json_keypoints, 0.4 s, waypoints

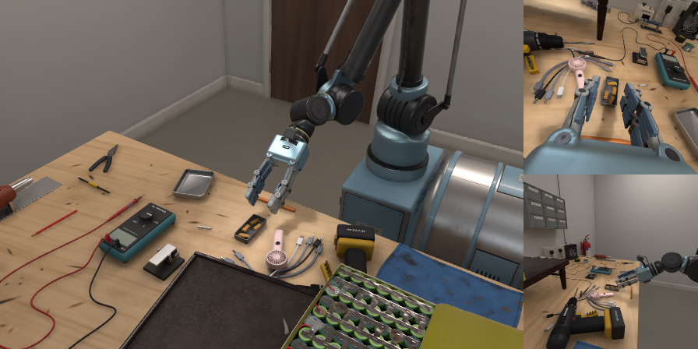R 400 600 66, -1 87 -50, 100 1 0, 47. Camera -16 1262 694, 44 -69 -58, -84 -54 0
{"arm": {"points": [401.8, 495.3, 125.6, 366.5, 599.1, 66.3, 433.7, 600.0, 66.0]}}

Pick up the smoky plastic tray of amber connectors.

{"arm": {"points": [402.8, 516.1, 95.4, 367.1, 619.5, 35.7, 434.3, 620.9, 35.7]}}
